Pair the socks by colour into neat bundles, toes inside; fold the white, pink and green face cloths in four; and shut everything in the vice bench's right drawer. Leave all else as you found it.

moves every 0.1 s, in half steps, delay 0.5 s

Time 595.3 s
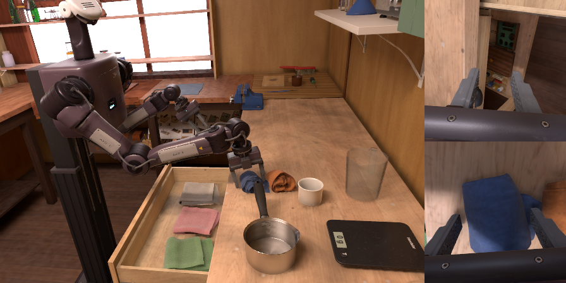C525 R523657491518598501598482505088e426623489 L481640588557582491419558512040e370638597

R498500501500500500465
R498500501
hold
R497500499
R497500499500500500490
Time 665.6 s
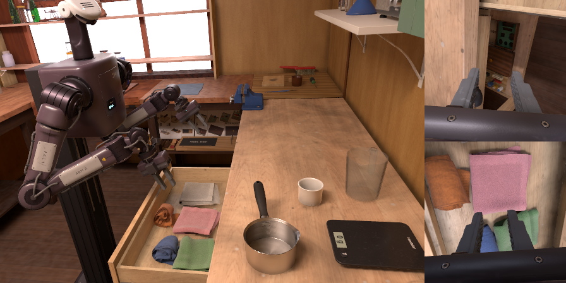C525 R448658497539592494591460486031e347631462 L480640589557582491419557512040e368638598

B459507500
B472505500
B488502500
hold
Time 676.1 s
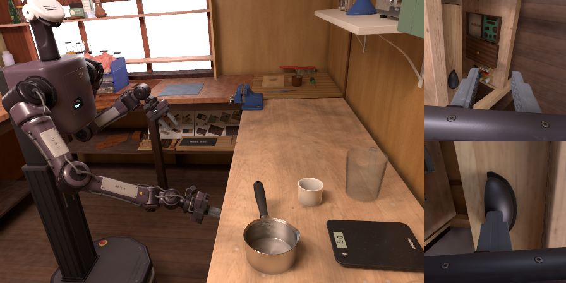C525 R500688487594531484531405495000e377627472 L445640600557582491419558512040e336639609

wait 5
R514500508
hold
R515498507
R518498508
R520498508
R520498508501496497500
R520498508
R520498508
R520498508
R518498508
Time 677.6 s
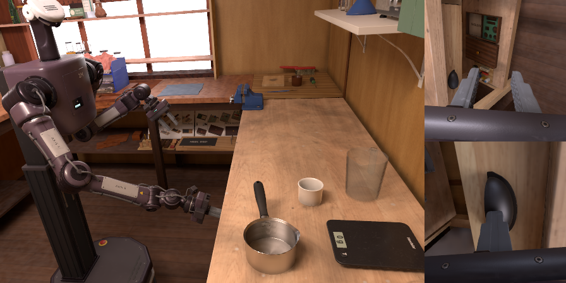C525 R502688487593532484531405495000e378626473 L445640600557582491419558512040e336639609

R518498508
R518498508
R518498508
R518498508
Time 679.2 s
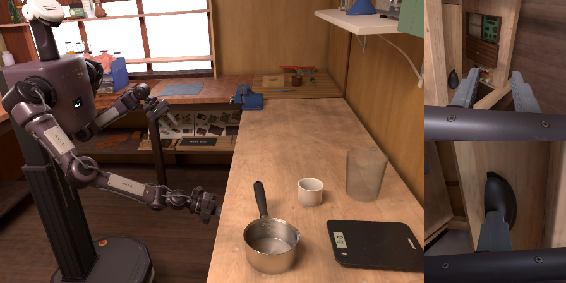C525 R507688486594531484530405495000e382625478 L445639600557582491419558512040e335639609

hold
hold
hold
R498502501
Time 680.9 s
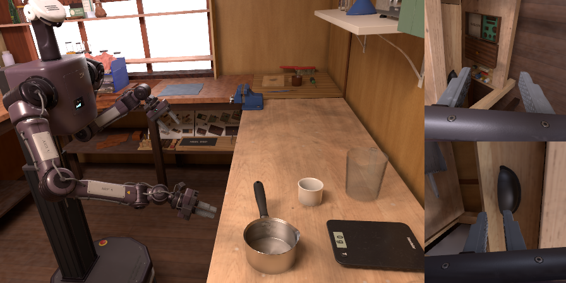C525 R486685490591539486538408494034e364625459 L446640600557582491419557512062e335639609

R444466510502500512500
R448464509502500512506 L498500501500500500505
R454466508502500512500
R460470508502500512503
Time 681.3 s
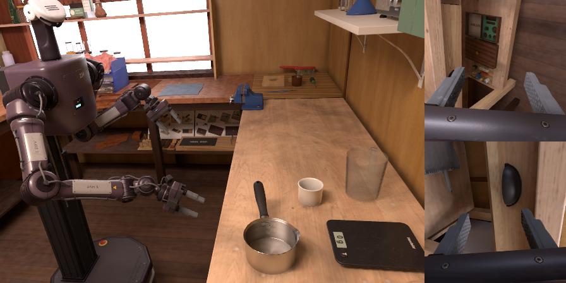C525 R473679492588546487546411493071e357621450 L446640600557582491419558512076e335638608

R472478506501500508500
R484486504500500504500 L499498503
hold
hold
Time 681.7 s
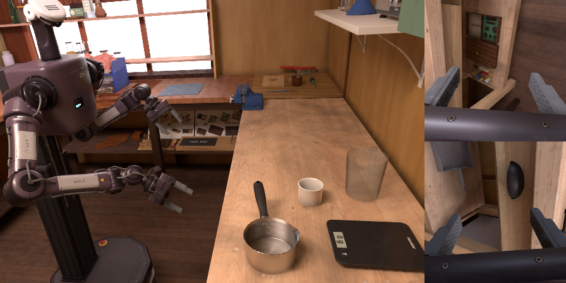C525 R461671494583554488554416492088e351615444 L446640600557582491419558512088e335638609

hold
R498498501
hold
hold
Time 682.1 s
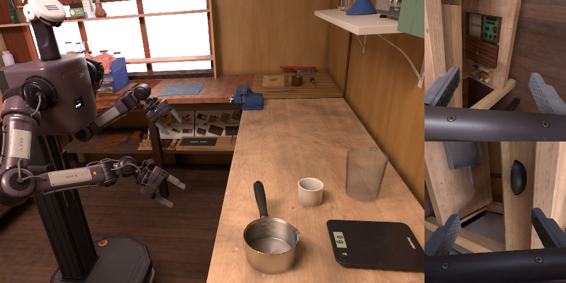C525 R456667494580559488558419491091e349613442 L446640600557582491419558512088e335638609

hold
hold
hold
hold
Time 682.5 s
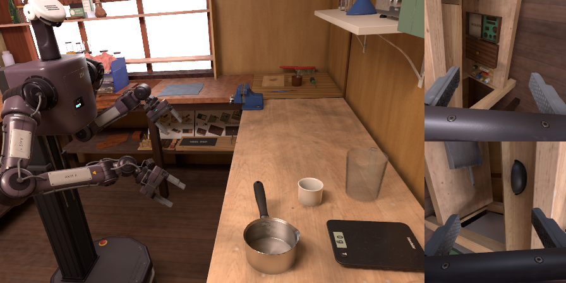C525 R456667494580559488558419491091e349613442 L446640600557582491419558512088e335638609

hold
hold
hold
hold
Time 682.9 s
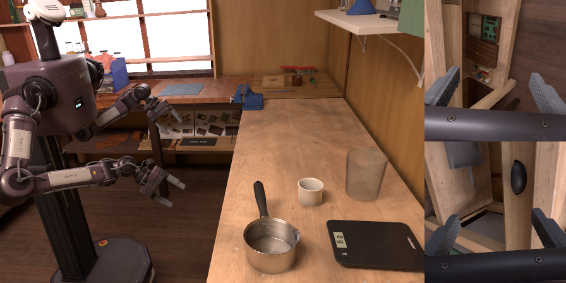C525 R456667494580559488558419491091e349613442 L446640600557582491419558512088e335638609

done
